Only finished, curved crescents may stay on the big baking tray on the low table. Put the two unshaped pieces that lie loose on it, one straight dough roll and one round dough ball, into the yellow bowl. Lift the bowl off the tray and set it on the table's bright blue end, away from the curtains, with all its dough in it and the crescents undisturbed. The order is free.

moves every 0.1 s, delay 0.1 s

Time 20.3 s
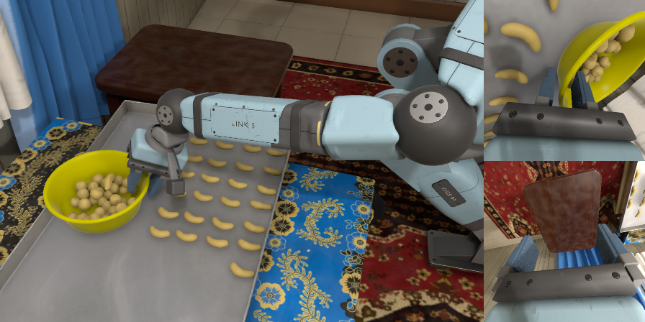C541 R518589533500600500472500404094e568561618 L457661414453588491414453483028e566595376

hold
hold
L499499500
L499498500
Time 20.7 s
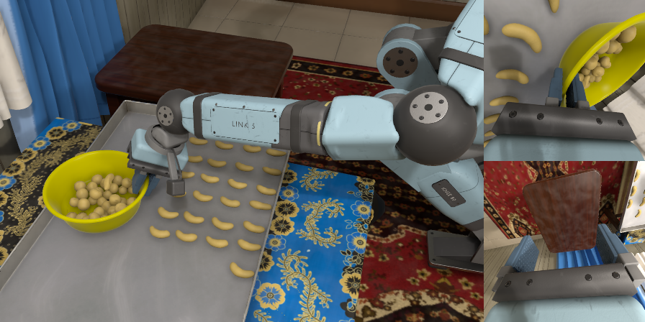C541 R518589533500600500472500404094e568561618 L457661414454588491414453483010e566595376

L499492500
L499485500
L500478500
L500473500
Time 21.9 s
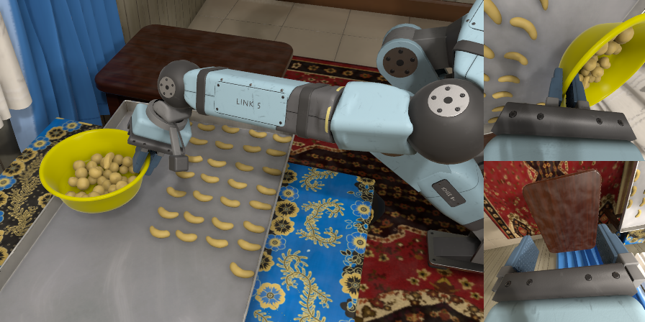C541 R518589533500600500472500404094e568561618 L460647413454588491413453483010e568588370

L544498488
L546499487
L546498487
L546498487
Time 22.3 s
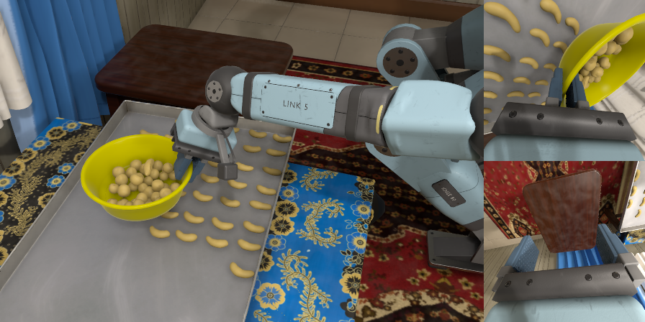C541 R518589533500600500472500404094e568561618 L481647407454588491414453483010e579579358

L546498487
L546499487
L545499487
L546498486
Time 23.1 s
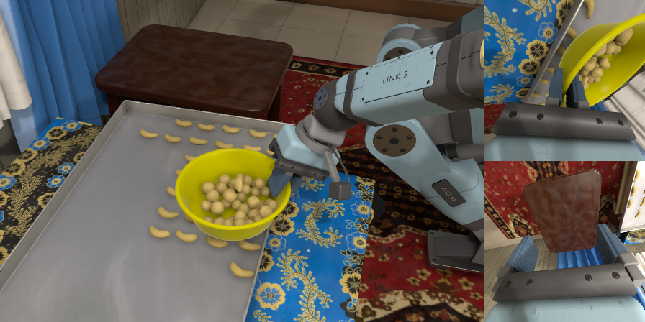C541 R518589533500600500472500404094e568561618 L522646397453588491414453483010e591540344

L545498487
L545499487500500499500e503472503
L544500487
L542503488
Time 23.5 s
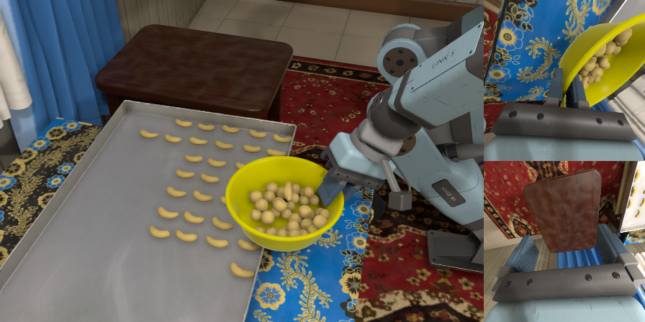C541 R518589533500600500472500404094e568561618 L542645391454589491413453483010e591523345

L537509489
L523519493
L510527497
L503527499
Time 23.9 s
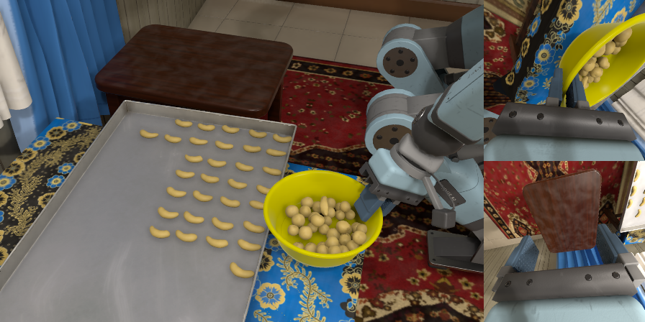C541 R518589533500600500472500404094e568561618 L555651388454589491413454483010e592522345

L501522500
L500515500
L500510500
L499505500
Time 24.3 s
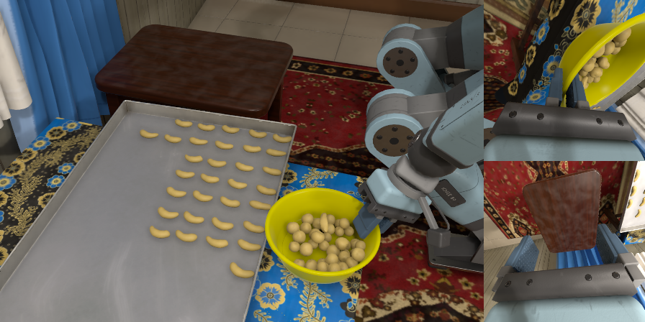C541 R518589533500600500472500404094e568561618 L556661388455589491413454483010e592532344

hold
hold
L500500500500500500518
hold
hold
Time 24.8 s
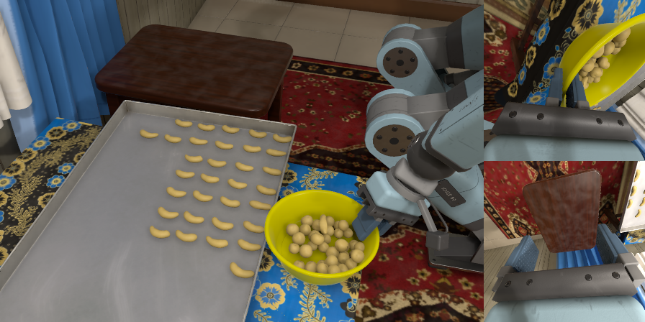C541 R518589533500600500472500404094e568561618 L556661388454589492413454482010e592534344

hold
L501498500
L506488501
L512476502
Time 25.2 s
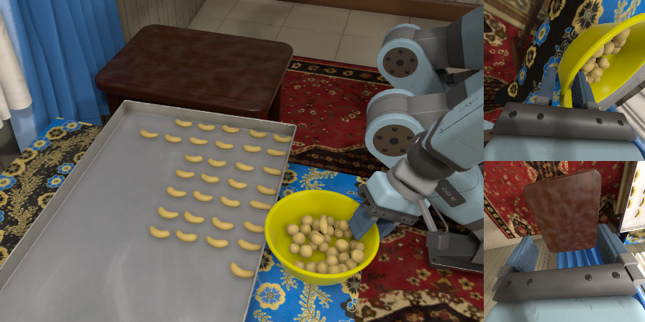C541 R518589533500600500472500404094e568561618 L556661388454589491413454483028e592533344

L513466503
L511463502
L506468501
L502477501
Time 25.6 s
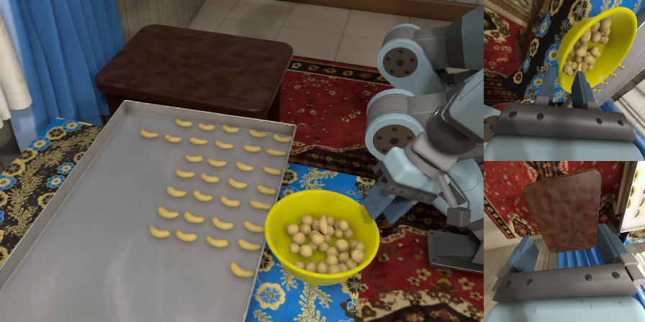C541 R518589533500600500472500404094e568561618 L561648389454589491413453483028e592519346

L500488500
hold
hold
hold
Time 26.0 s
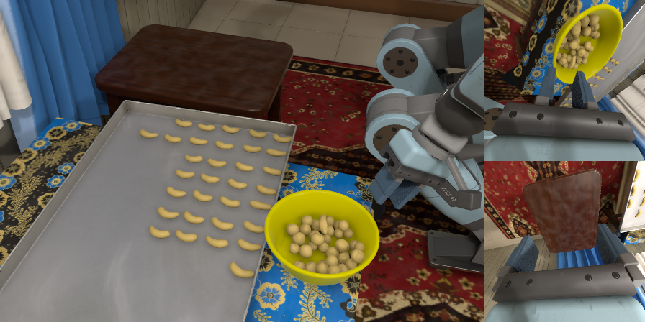C541 R518589533500600500472500404094e568561618 L562641389454589491413454483028e592512347

hold
hold
hold
hold
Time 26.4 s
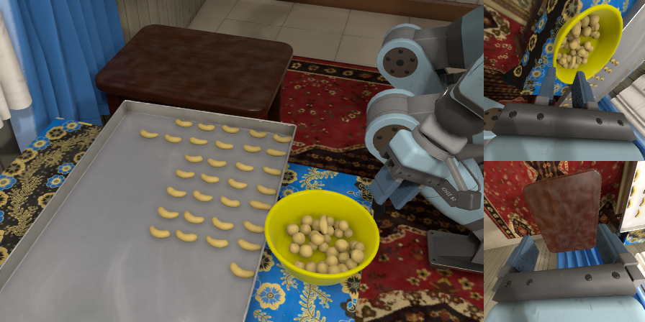C541 R518589533500600500472500404094e568561618 L561641389454589491413454483028e592512347

hold
hold
hold
hold
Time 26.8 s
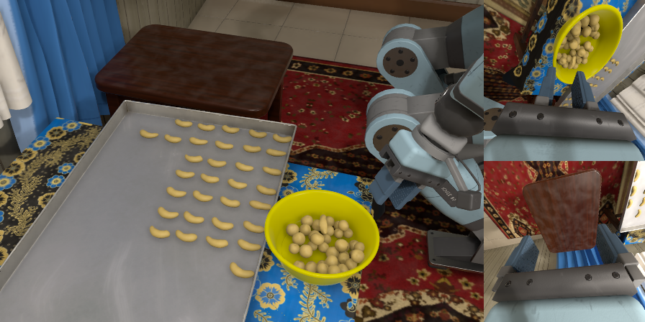C541 R518589533500600500472500404094e568561618 L561641389454589491413454483028e592512347

done
